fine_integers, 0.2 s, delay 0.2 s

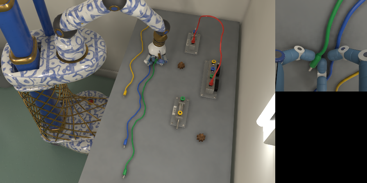R 472 -42 1, -10 4 -99, -87 49 11, 16, tips 0 -21 132, 19 11 132, -4 4 134. Base. Camera 249 -1044 1174, 8 57 -82, 99 -13 0
47234,-4151,93,15467,-26487,-1314,1631,0,-2074,13187,1880,1071,13178,-427,434,13391,0,0,0

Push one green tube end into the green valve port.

47273,-4174,-114,15474,-26474,-1332,0,0,-578,12363,85,35,11963,1349,-828,11506,6,-9,-1
